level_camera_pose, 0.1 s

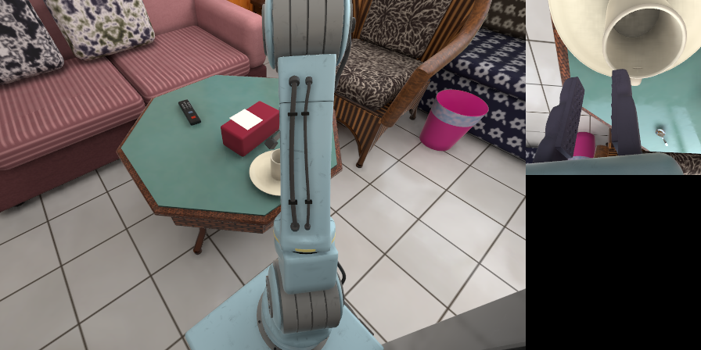R 85 549 569, 0 100 0, -85 0 53, 25. Base. Camera 1160, 0 76 65, 100 0 0
R521637392500600500415500553025 B500500500

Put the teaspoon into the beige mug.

B500499495
